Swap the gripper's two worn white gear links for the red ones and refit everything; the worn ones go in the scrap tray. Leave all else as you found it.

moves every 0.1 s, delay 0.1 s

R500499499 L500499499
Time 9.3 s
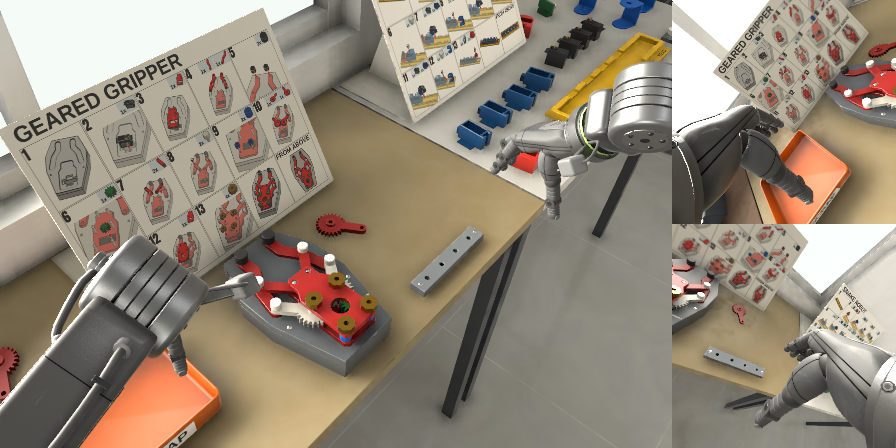C546 R561630390500600500448500585081t513490603i518589604m503589605r489590602l476588586e646605355 L457634337500600500552500415081t513510603i518411604m503410605r489410602l476412586e439603248

B501497505
B504489517
B509478534
B513467549
B517459561
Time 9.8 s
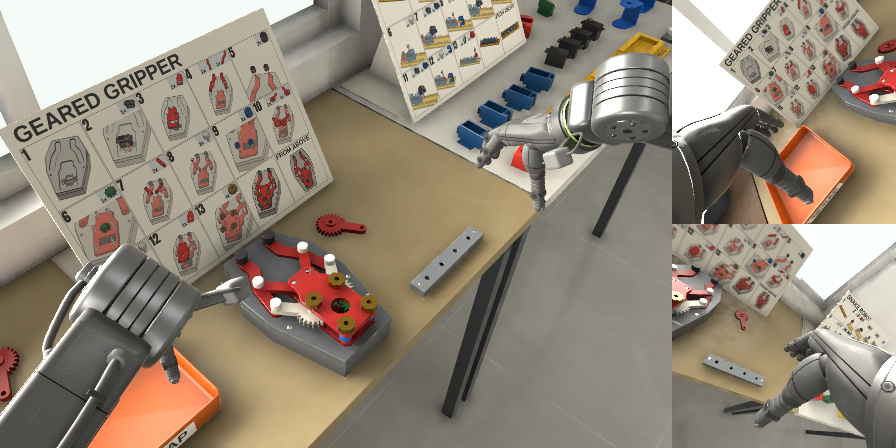C546 R552630397500600500439500579081t513490603i518589604m503589605r489590602l476588586e642605368 L454634333500600500561500421081t513510603i518411604m503410605r489410602l476412586e444602244

B519455569
B520453572
B519455569
B517459562
B514467551
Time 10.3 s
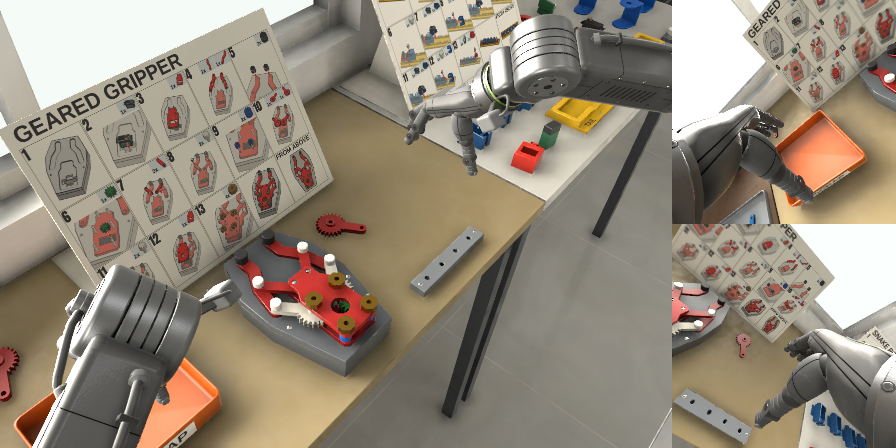C546 R532631409500600500423500564081t513490603i518589604m503589605r489590602l476588586e624605403 L451634326500600500577500436081t513510603i518411604m503410605r489410602l476412586e462602235

B510477536
B505488518
hold
hold
hold
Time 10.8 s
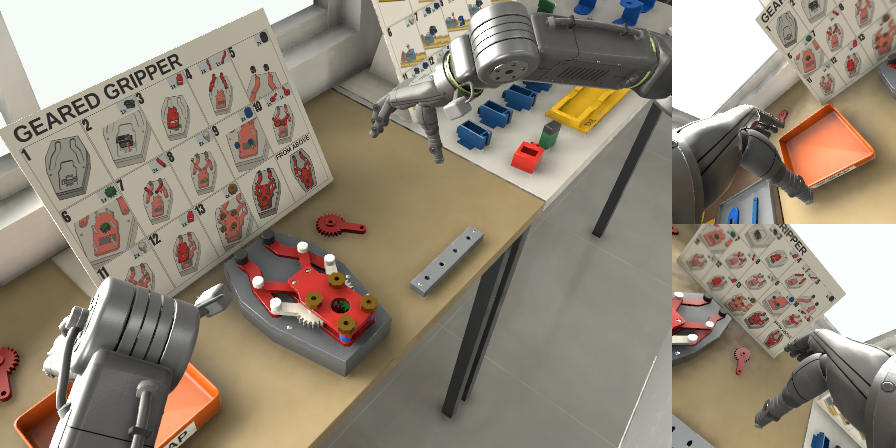C546 R526630411500600500419500558081t513490603i518589604m503589605r489590602l476588586e617605412 L449634322500600500581500442081t513510603i518411604m503410605r489410602l476412586e467602233

hold
hold
L501500500
hold
hold
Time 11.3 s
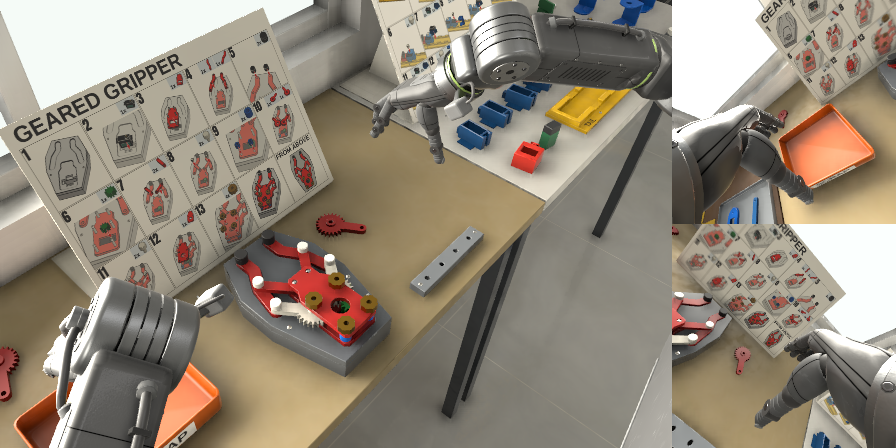C546 R526630412500600500419500558081t513490603i518589604m503589605r489590602l476588586e617605412 L450634323500600500581500442081t513510603i518411604m503410605r489410602l476412586e467602234

hold
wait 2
Ri501500500r500489501l500497502
Rm501500500r500467495l501480506
Ri502500500m502500500r501449473l505453495
Rr502458459l506450470
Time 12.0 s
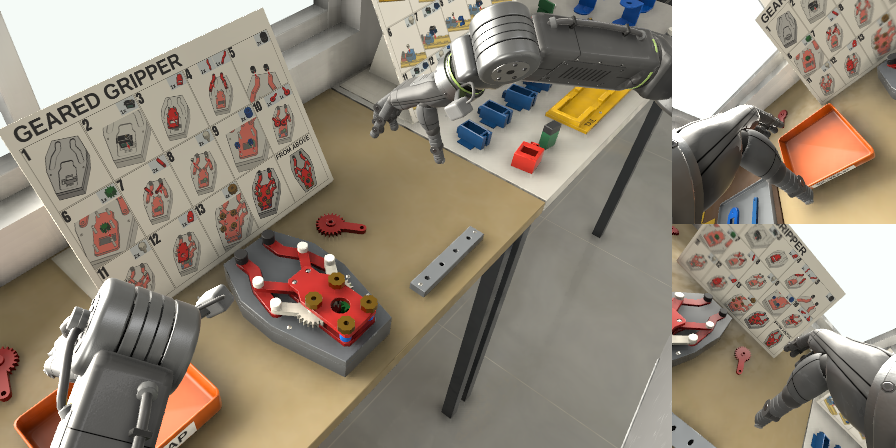C546 R526630411500600500419500558081t513490603i519589604m504589605r490553595l478563591e617605412 L450634323500600500581500442081t513510603i518411604m503410605r489410602l476412586e467602234

Rr502480461l504470461
Rr501496482
Rl500500489
Rr500500498l500500496
Rr500500497 Lt508496502i500497499m500499500
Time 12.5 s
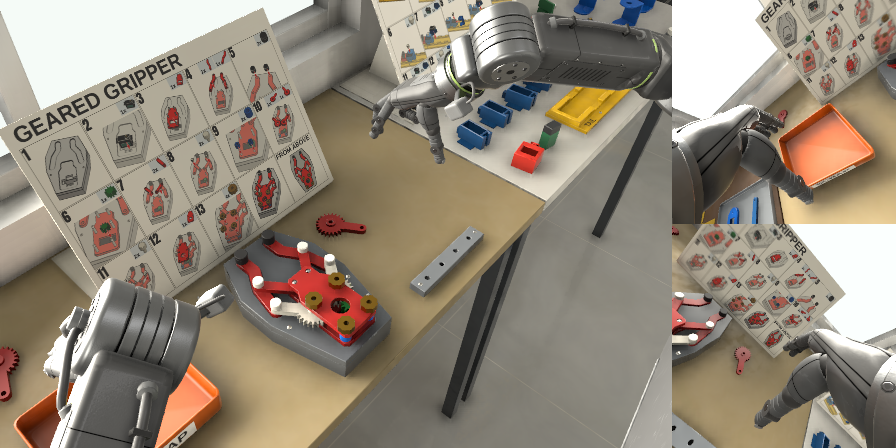C546 R526630412500600500419500558081t513489603i520589604m505589605r492533558l482532552e617605412 L450634323500600500581500442081t513510603i518411604m503410605r489410602l476412586e467602234

Rr500500498 Lt533475500i501490495m500491498r500496499l500499500
Rr500500499 Lt549449488i503477486m500480495r498486494l497496498
Lt539430470i504473480m500469486r497481490l494492494
Lt504428461m500472484r497479487l492486488
Lt485450471i502491491m500486490r498487491l493488488
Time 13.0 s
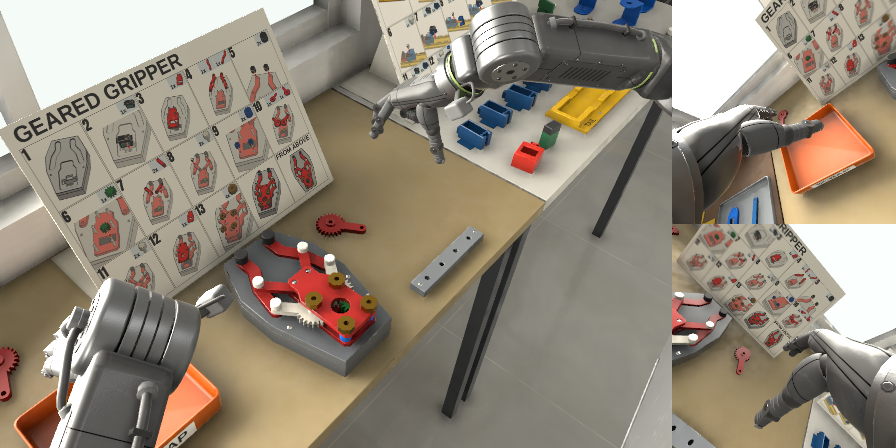C546 R526630412500600500419500558081t513489603i520589604m505589605r492533556l482532551e617605412 L450634323500600500581500442037t562429572i521384587m503375590r486387590l470402578e467602234

Lt487477485m500493493r499491492l495491490
Lt490493497i501499499m500500499l498497496
Lt495503506i501506505m500528516r500510508l499500500
Lt491509511i502514511m501575510r503554516l503526514
Lt486515513i502516511m501587473r505583489l510560504
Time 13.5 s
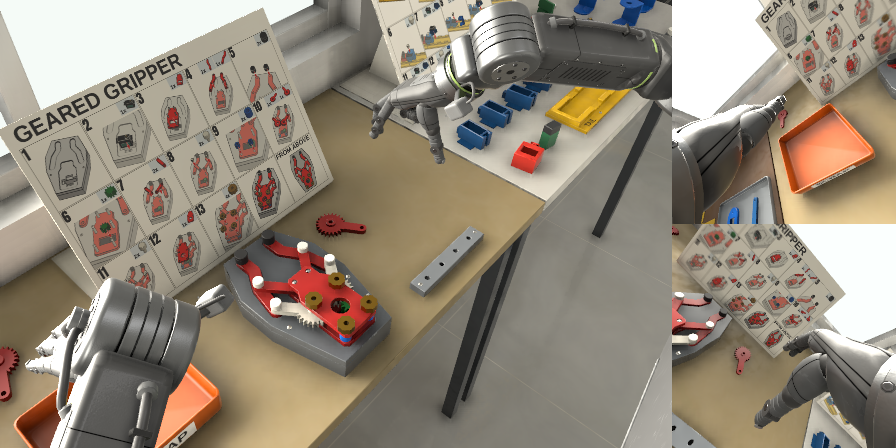C546 R526630412500600500419500558081t513489603i520589604m505589605r492533556l482532551e617605412 L450634323500600500581500442006t546419570i523392594m504409605r487401598l468405580e467602234

Lt480515509i501516508m501558449r505568454l513566475
Lt486510505i501509504l509539459
Lt494503499i500505501l505511471
Lt499502500i500503500m500500495l503500490
Rt500501500i500497501m500499500 Lt500501500i501497498r500499496l501499496
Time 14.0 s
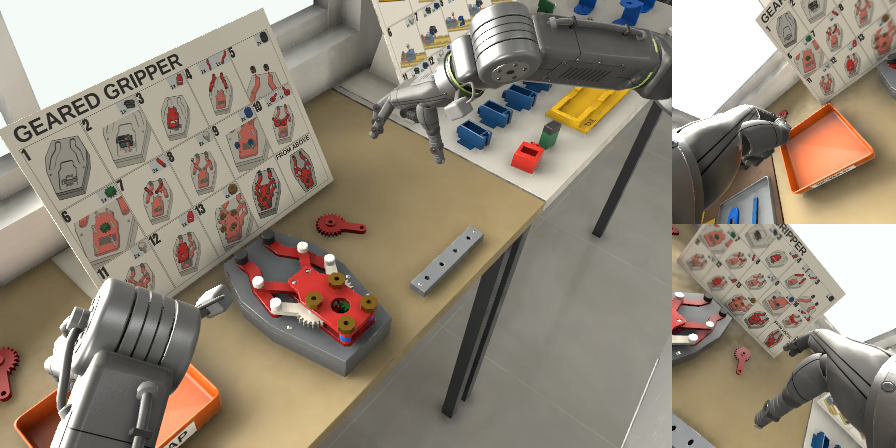C546 R526630412500600500419500558081t513489603i520589604m505589605r492533556l482532551e617605412 L450634323500600500581500442000t528433579i523412605m504467554r492469553l481470549e467602234

Rt500506501i500491501m500493500 L506501502501504499500l500499497
Rt500512501i500486501m500488500 L514503505501509498500t500501500i501495497r500500498e500495498
R498501496500502500500t500515501i500488500m500488500 L528506510503517496500t499501500r500500499l500500499e500490497
R496503491500505500500t500513500i500490500m500488500e492491502 L540509515504525494500e500490498
R491506483500509500500t500512500i500489500m500488500 L551513519506532492500e500499499
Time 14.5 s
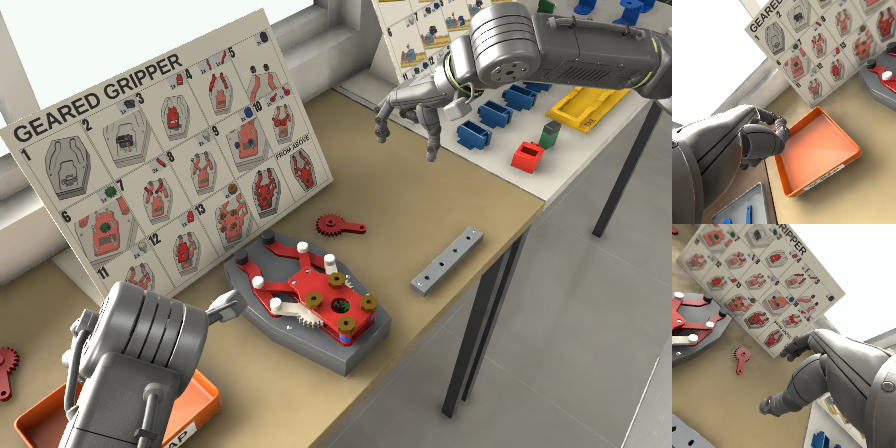C546 R525631411500600500420500560056t513505605i520573606m505575605r492533556l482532551e616604412 L456636326504600502571499430000t527435579i524411604m504467553r492468550l481469546e467600233

R486508476500514500500t500513500i500489500m500488500e478468503 L557516522508537492500e500512504
R481511469500518500500t500512500i500490500m500488500e466453502 L560518523509539492500
R478514464500522500500t500509499i500496499m500496499r500500499l500501499e454442498 L561520524511540492500
R478515462500524500500t500498500i500498500m500499500e442436490 L560521523512539492500
R478517462501526500500t500501500i500498500m500497500e433437482 L560523523513539492500
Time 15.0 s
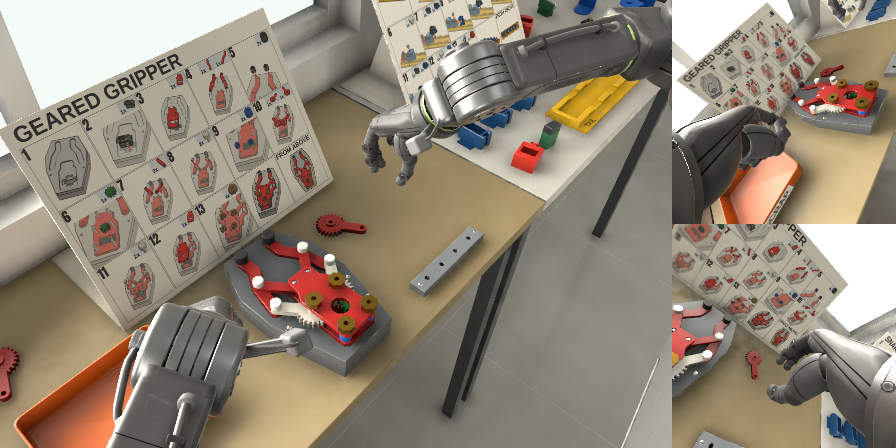C546 R517636398500600499436501577029t513519604i520560605m505562605r492533555l482533550e602587412 L480643336516598508527503404000t527435579i524411604m504467553r492468549l481469546e467606236

R478518462501527500500t502518495i499490498m500490497r500501499l501500499e428443474 L556524522514537493500
R478520463501527500500t499500500i500499500m500499500l501500500e425452467 L551524520514535494500
R478521462501526500500t499497501m500501501r500500501e425463461 L538523515512527495500
R477522462500526500500t499492502r500500501e427473456 L524521509509519497500
R478520464500524500500e434483456 L511516503
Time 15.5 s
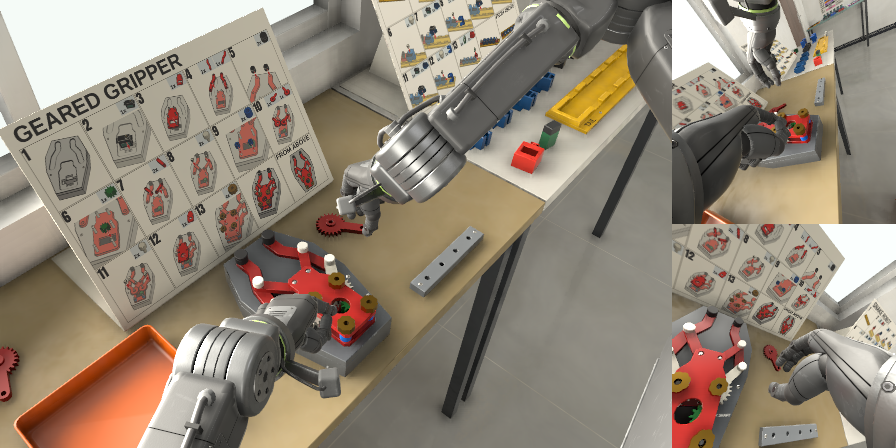C546 R508644383500600500468500595025t512521604i520558605m505559605r492534556l482533550e573568399 L498653344528595514484519403000t527435579i524411604m504467553r492468549l481469546e467615242

R481519467500522500500e443491458
R486516474500517500500e457496466
R491514483500511500500e471499476 L501501500500501500500
R496510491e484500486
hold
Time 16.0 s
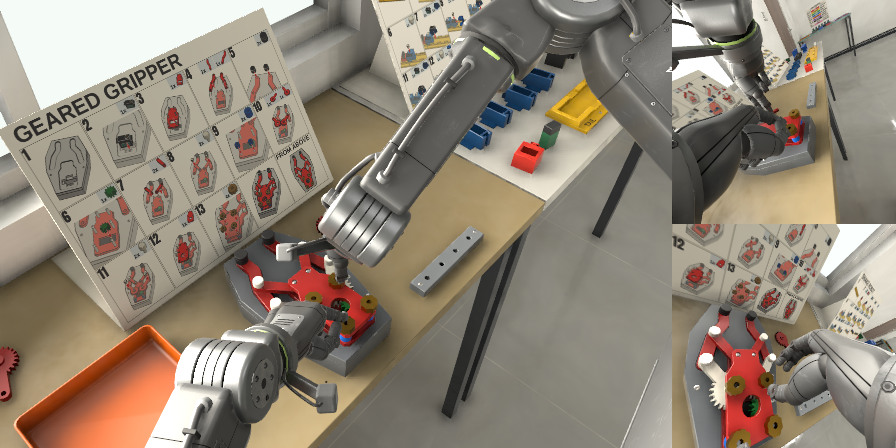C546 R502651373501600500491500600026t512520604i520559605m505559605r492534556l482533550e557566386 L499655344529594514480521404000t527435579i524411604m504467553r492468549l481469546e468617243

L502500500
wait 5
L502499500
R502499500
hold
hold
hold
R500505501e496499495 L501504500
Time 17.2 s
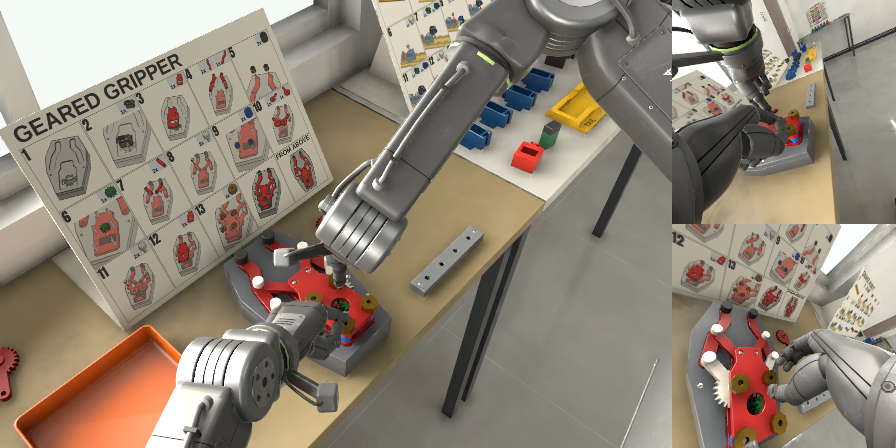C546 R502651373500600500491500600026t512520604i520559605m505559605r492534556l482533550e556565386 L499655344530594514480521404000t527435579i524411604m504467553r492468549l481469546e468617243

R500511503e493498492 L501509501
R500516503e491501492 L501512501
R500515502 L501512501
R501511500500501501500 L501511501
R501505500 L501510500
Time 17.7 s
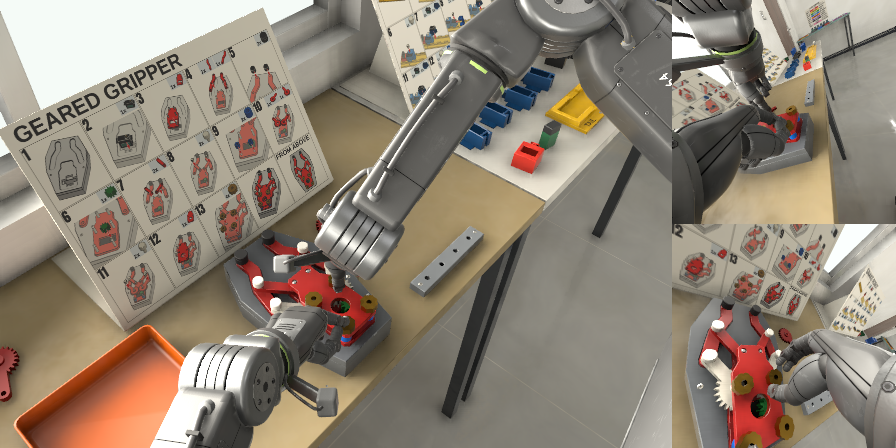C546 R502656374500600500491500600026t512520604i520559605m505559605r492534556l482533550e554566383 L499659344530594514480521404000t527435579i524411604m504467553r492468549l481469546e468619243

Li500497498
R501500500500500500500 Li499497498
L501503500i499499498
hold
Li498501498
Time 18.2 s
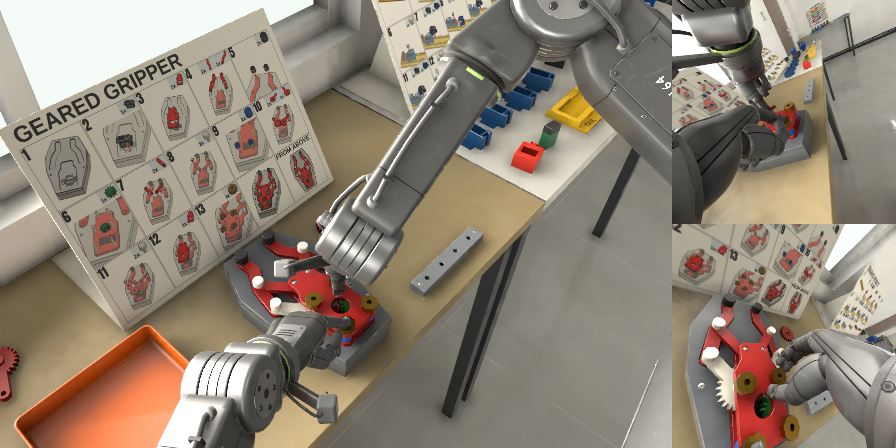C546 R502657374500600500491500600026t512520604i520559605m505559605r492534556l482533550e553566383 L499661344530594515480522404000t527435579i525406602m504467553r492468549l481469546e468620243

hold
R501500500500499500500t500506500i500495500m500495500 Li498501499
R501500500500498500500 Li498502500
R501500500500495500500t500502500i500499500m500499500
R501500500500491500500t501505499i500498499m500498499r500500499 Li498503501
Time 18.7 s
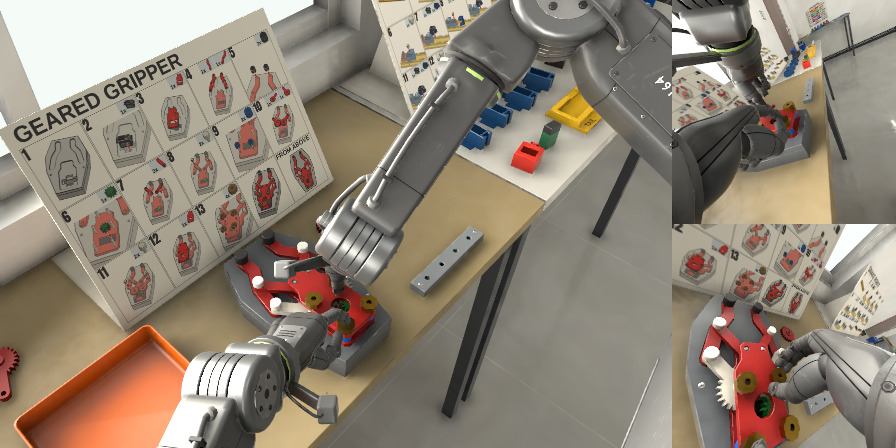C546 R502657374500600500490500599019t512523605i520555605m505555606r492534556l482533550e554566384 L499661344530594515480521404000t527435579i525405599m504467553r492468549l481469546e468620243

R501500501500478500500t501510497i499496499m500496498r500500497l500500498 Li498503502
R501500501500459500500 Li498504502
R502500500500442500500t500510497l500500498e542511541 Li498504503
R502500500499431500500t499511497m500496499r500500498l500500498e558531557
R502499500499427501500t498510497i500497499r500500498e569548563 Li497505503
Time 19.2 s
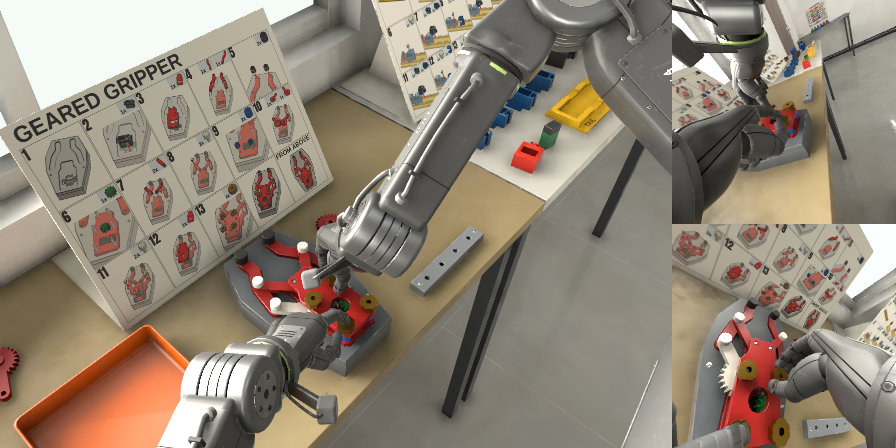C546 R502657374501600500446501584016t515525604i519553605m505554605r492534553l482533547e564568394 L499661344530594515480521404000t527435579i525405600m504467553r492468549l481469546e468620243

R502499502500425502500t498510497i500495498m500495498r500500498l501501498e571550554
R502500502500428502500m500494498r500500498e560542538 Li498505502
R502500502500434502500i500496499r500500498l500500498 Li498505502
R501500502500440502500 Li498506503
R500499503499445502500r500501498l500500498e510502503
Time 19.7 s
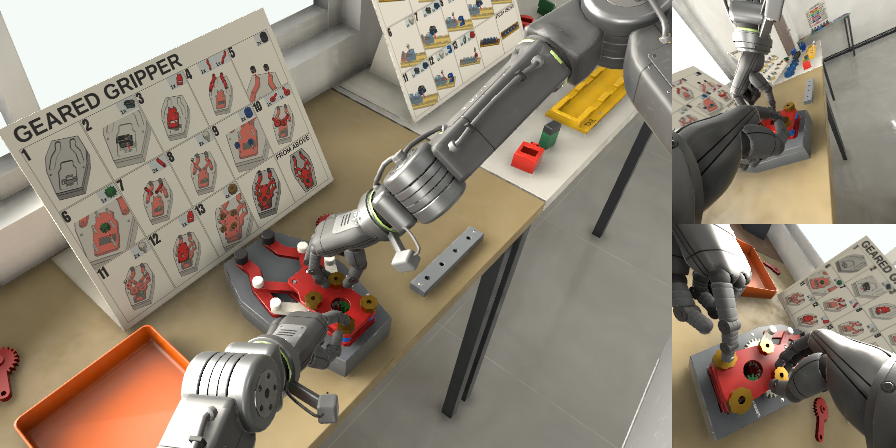C546 R503658374502600500400502502015t514526604i520553605m506555605r492534550l482534545e584581408 L499660344530594515480522404000t527435579i524406601m504467553r492468549l481469546e468620243

R499499503499449502500
R499499503499451502500 Li498505502
R499500502499446502500
R499500501498438501500t496509497r499501499l500501500 Li498505502
R500500501498431501500e468538495
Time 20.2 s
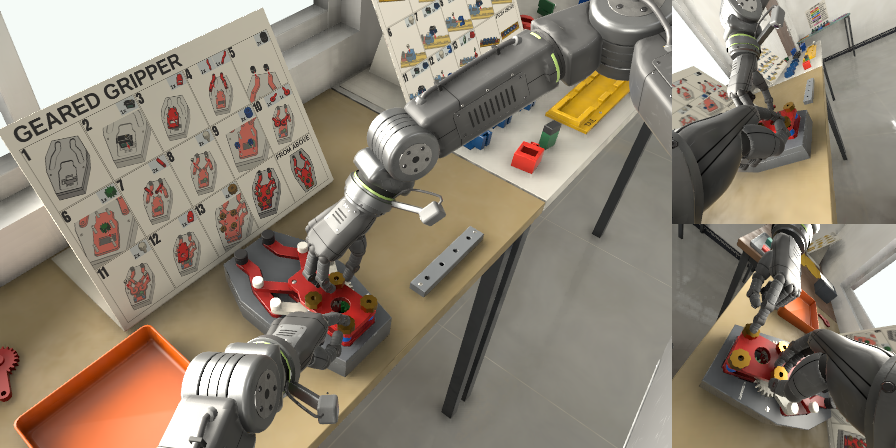C546 R502658374501600502430503428015t515526604i520554605m506555605r492535548l482534543e584591410 L499660344530594515480522404000t527435579i524406602m504467553r492468549l481469546e468620243

R500500500497427501500
R500499500498429501500e449515482
R499500499498434500500e446500476
R499500499499442500500e446475470 Li498505501
R499499499499460500500e458469473
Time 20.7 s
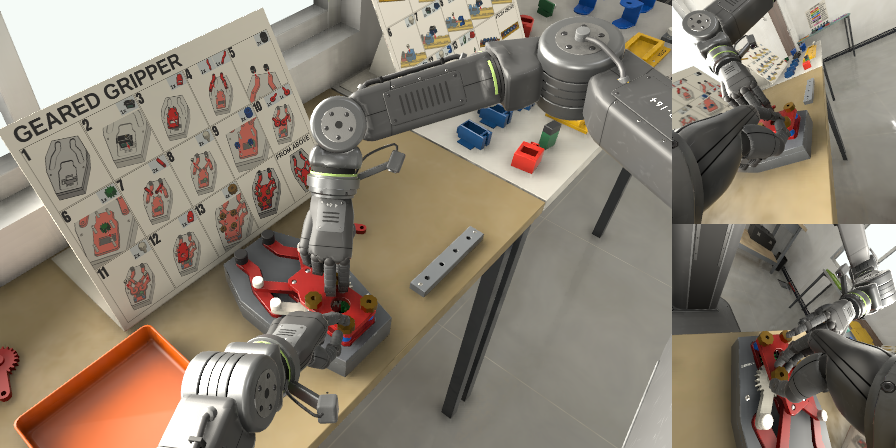C546 R503658374500600500509500400015t514526604i520553605m506555605r491535547l482535543e567596404 L499660345530594515480522404000t527435579i524407602m504467553r492468549l481469546e468621243

Li498506501
Li498507502
hold
hold
Li497508502
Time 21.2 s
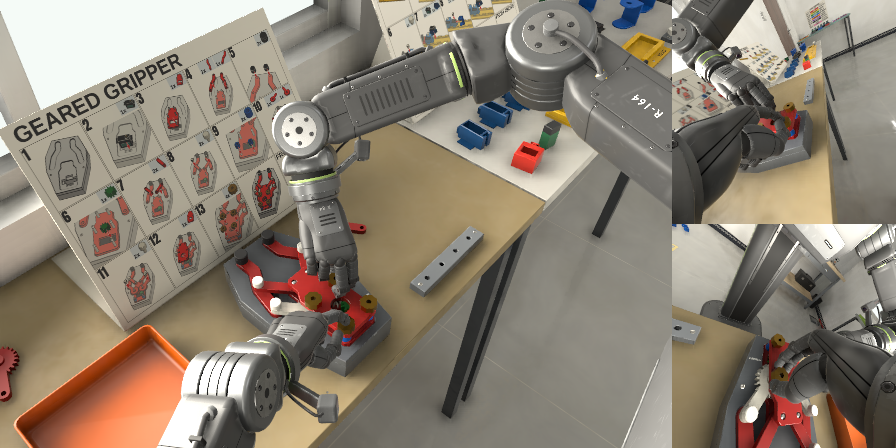C546 R502657374500600499535500406015t513526604i520553605m506555605r491535547l482535543e561590399 L499660345530594515480522404000t527435579i524407601m504467553r492468549l481469546e468620243

Rt498505499i500498499m500497499 Li497508503
R500500499500502500500t501500500i500499500m500499500
R500499499500505500500t500499500i500501500m500501500
R500499499500509500500t500499500i500502500m500502500
R500498500501522500500t499498500i500503500m500502500
R500498500501542499500m500502500e534503519
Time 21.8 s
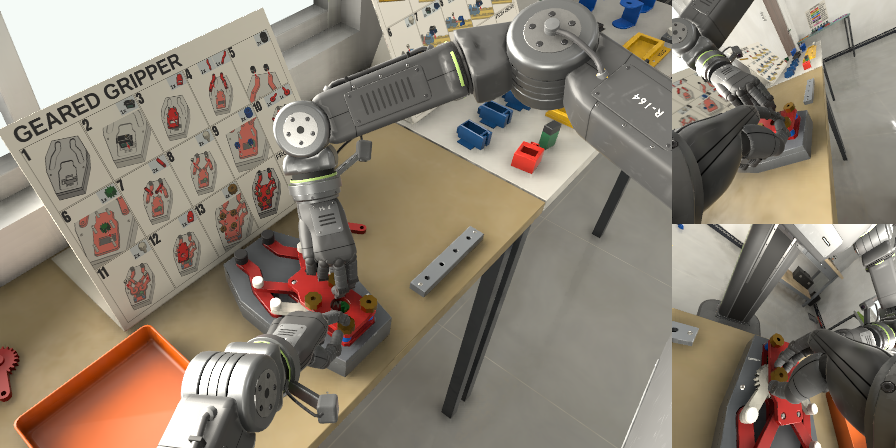C546 R502657374500600500526500403020t514524604i520555605m506557605r491535547l482535543e563589401 L499660345530594515480522405000t527435579i524407602m504467553r492468549l481469546e468620243

R501498500500561500500
R501498500499572500500e556500525 Li497509503
R501497500499576501500
R500497499499576502500
R499497497499569502500e513441488
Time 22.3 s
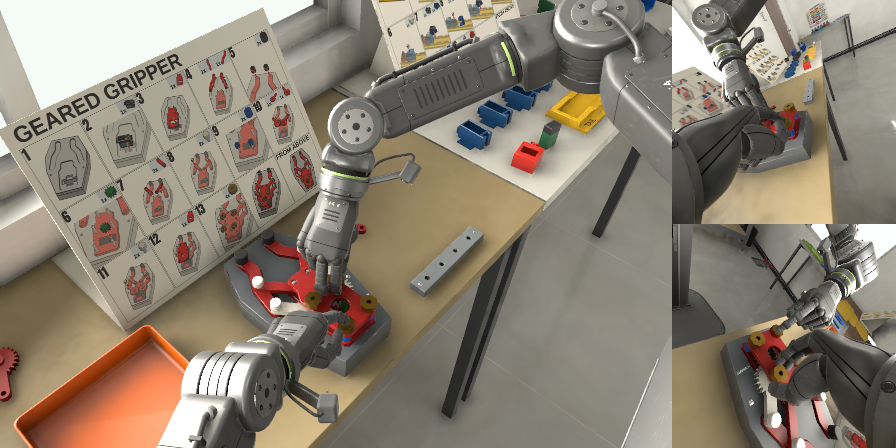C546 R502657375502600502438503421023t513523604i521558605m506558605r491535547l482535543e581585408 L500660345530594515480522404000t527435579i524408602m504467553r492468549l481469546e468620243

R500497497498554503500
R501497498498540502500e487444473
R503498499499531501500r500500501l500500501e490465481 Li498509503
R502499499499527500500i500501500e499490495
R501499498499526500500r500500501e508513509
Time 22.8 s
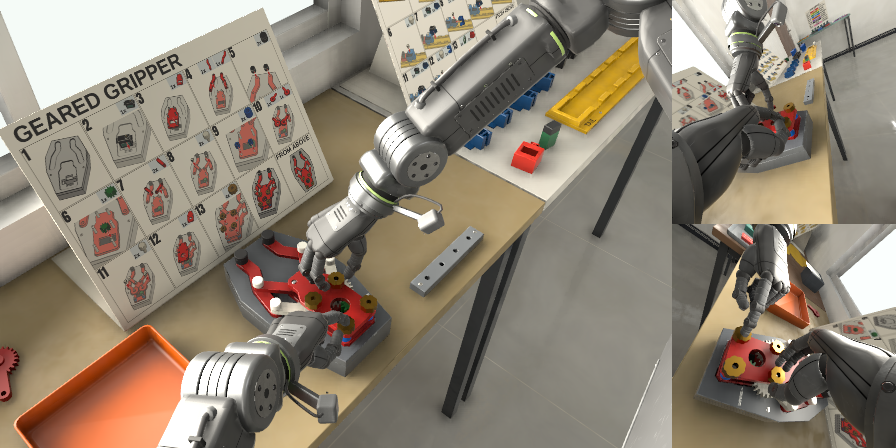C546 R502657374501600500404501471023t513522604i520557605m506558605r491535548l482535544e579567401 L499660345530594515480522405000t527435579i524407602m504467553r492468549l481469546e468620243

R500500498500536500500t500499500r500500503l501498502e514541522
R499499500501552500500t500498500i500501500r500500503l500499502e508556524
R499498502501567501500r500500503l501498503
R499497503501576502500e467526496 Li498509502
R499499500501578502500r500500502l501499502e445495475
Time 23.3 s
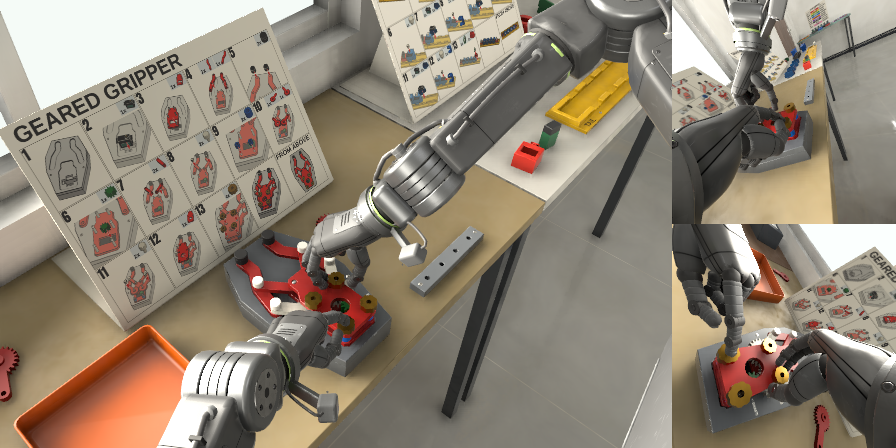C546 R502657374502600499405502530025t513521604i520558605m506559605r491535552l482533547e579582407 L499660345530594515480522404000t527435579i524408602m504467553r492468549l481469546e468620243

R499500499502578501500e431469454
R500501499502578500500r500500502l500500501e428453437
R501500500503578499500l500500501e434458432
R501499501503564500500l500500501e451471443
R501498500502541500500r500499501l500501502 Li498507502
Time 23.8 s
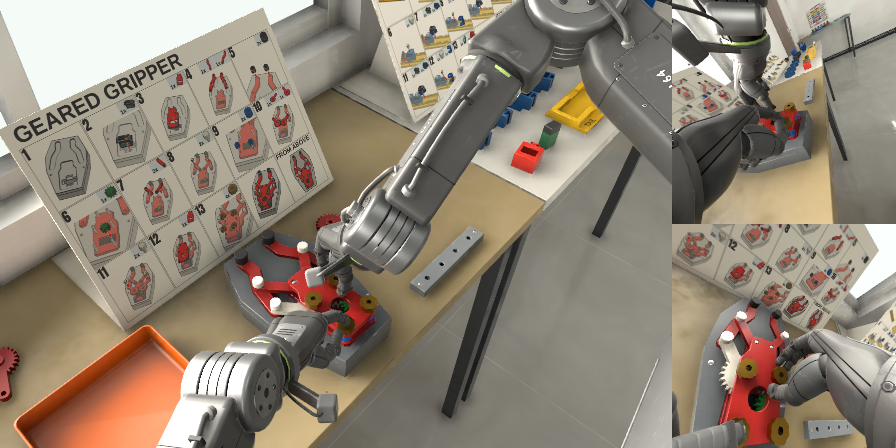C546 R502658374500600499489501599025t513520604i520558605m506558605r491535554l482532549e555569387 L499660344530594515480522404000t527435579i524408602m504467553r492468549l481469546e468620243

Rl500500501
Rl500500501
Li497508503
hold
R501500500500499499500t500502500i500498500m500497500
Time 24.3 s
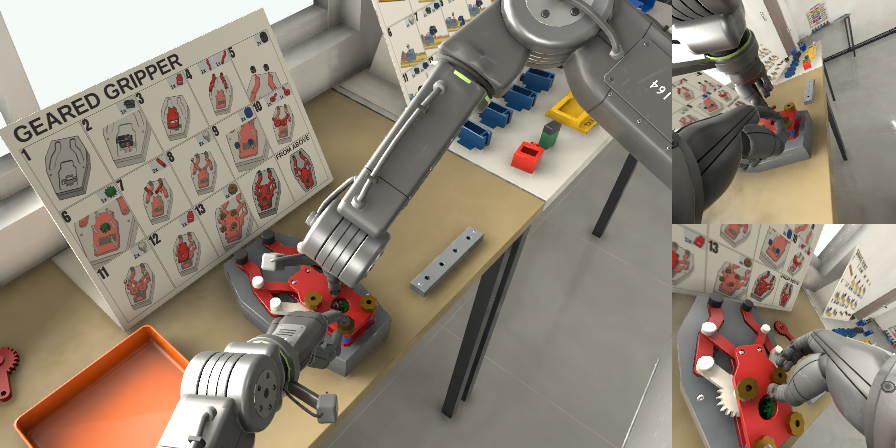C546 R502657374500600500506500600025t513520604i520558605m506558605r491534555l482532550e551568382 L499660344530594515480522404000t527435579i524408602m504467553r492468549l481469546e468620243

R501500500500498499500t500504500i500496500m500495500 Li498507503
R501500500500496500500
R501500500500493500500t500503500i500497500
R501500500500485500500i499500500m499498499 Li498506502
R501500501500466500500t500506498i499498499m499496498r500500498l501500498e516491509
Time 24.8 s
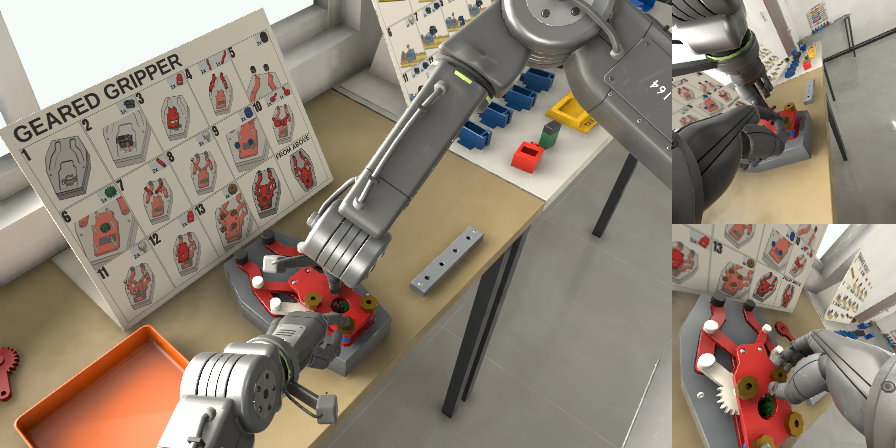C546 R502657374500600500501500600019t513523604i520555605m506555606r491534555l482532550e552567383 L499660344530594515480522405000t527435579i524408603m504467553r492468549l481469546e468620243

R501500501500446500500t500507498e529493522
R501500500499431500500t500507498i500497499r500500498l501500498e547510545 Li497505502
R502500499499425500500t499508498r500500498l501500498e563535563 Li497505502
R502499500499423501500t499509498m500496499r500500498e572551565
R502499501500423502500i499497499r500500498l500500498e570549552 Li498505501
